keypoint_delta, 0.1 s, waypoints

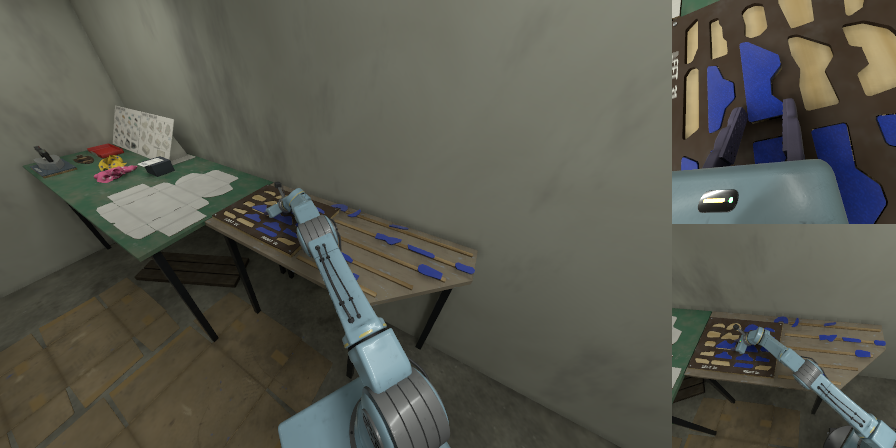R -284 583 865, -69 53 50, 59 1 81, 44. Head -26 38. Camera 621, 0 62 79, 100 0 0

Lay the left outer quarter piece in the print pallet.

R499504500504500503498500496
